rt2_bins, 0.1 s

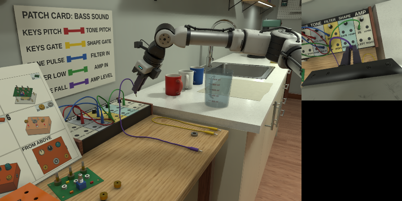R 845 -183 111, 52 -1 -85, 1 -100 2, 9. Base. Camera 339 546 342, 50 -81 -30, -85 -52 0

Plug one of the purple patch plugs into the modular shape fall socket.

0 133 127 119 129 118 128 255 128 128 128
